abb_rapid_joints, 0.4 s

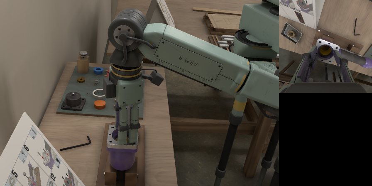R joints -69 106 71 95 71 106 149, 689 161 178, 0 0 -100, 0 -100 0, 51. Torso joints 582. Camera 898 758 666, -32 -79 -52, -94 34 6
MoveAbsJ [-69.3,106.2,71.3,94.9,71.5,106.4,148.9], vmax, fine, tool0;
g_MoveTo 50.7;
Set_torso [581.9];

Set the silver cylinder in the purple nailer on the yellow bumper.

MoveAbsJ [-68.9,107.2,70.3,94.1,70.5,107.4,148.6], vmax, fine, tool0;
g_MoveTo 56.6;
